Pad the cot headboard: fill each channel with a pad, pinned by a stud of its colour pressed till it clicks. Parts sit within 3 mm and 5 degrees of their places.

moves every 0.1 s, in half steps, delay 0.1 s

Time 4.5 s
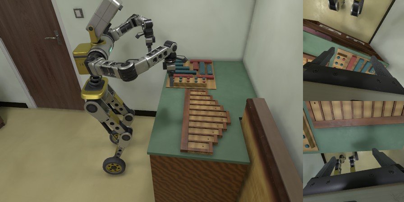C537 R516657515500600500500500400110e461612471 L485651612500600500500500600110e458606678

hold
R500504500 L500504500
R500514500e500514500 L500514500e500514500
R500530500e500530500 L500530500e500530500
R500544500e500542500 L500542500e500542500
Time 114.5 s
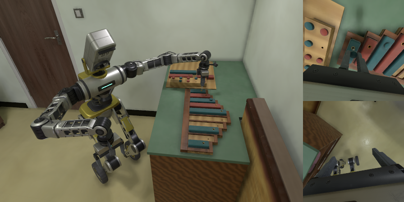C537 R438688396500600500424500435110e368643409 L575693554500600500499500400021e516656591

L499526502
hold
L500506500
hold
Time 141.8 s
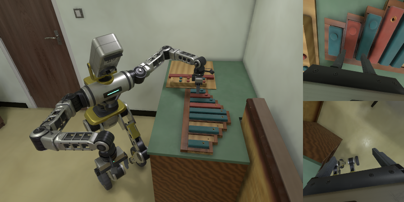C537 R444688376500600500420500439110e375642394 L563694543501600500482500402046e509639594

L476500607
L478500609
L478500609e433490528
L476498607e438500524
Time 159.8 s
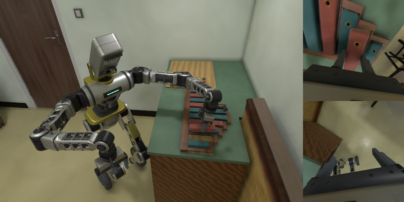C537 R444688376500600500420500439110e375643394 L554697446483598503484501401043e536655510

L496536483
L499522494
L500510497
L500504500
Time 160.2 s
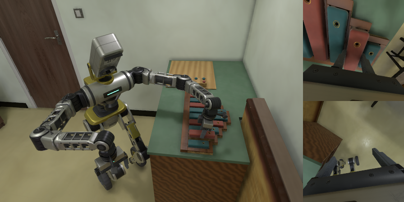C537 R444688376500600500420500439110e375643394 L553702444483599503482500402043e535658508

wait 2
L500500500
hold
L500500500500502500500
hold
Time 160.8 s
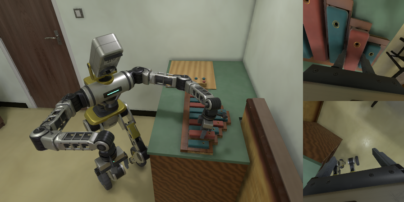C537 R444688376500600500420500439110e375643394 L553703444483599503482500402043e535658508

hold
L500508500499498494500
L499516502499498492500
L499518502498500493500
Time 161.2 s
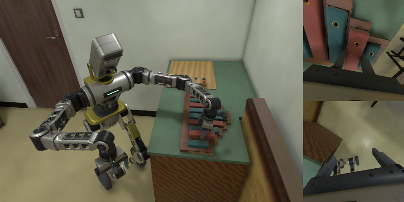C537 R444688376500600500420500439110e375643394 L553704444486599503482500402043e536659510

L500514500
L497508500500500500500
L496506502500500503500
L497510500501500506500
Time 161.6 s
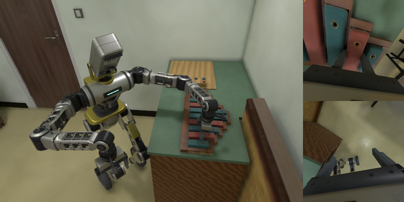C537 R444688376500600500420500439110e375643394 L553706444487599502482500402043e536660511

L500514500501500508500
L500512500502500507500
hold
hold
